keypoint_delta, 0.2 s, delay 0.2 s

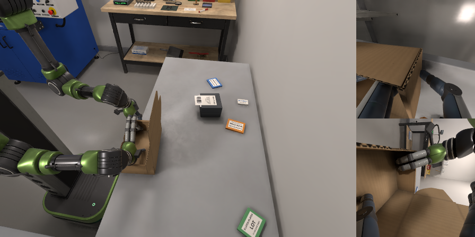R -173 651 475, 17 23 96, -12 -96 26, 126, tips 0 -93 136, 12 102 128, -12 102 129. L -197 727 576, 31 91 -29, 18 25 95, 4, tips 0 15 145, 12 -6 145, -12 -6 145. Base. Camera 753, 0 75 66, 100 0 0

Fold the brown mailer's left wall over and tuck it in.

R498472498499493506500491497t500483481i500500500m500500500 L500501485504501520506507528t500474486i500516492m500516492 B500500500
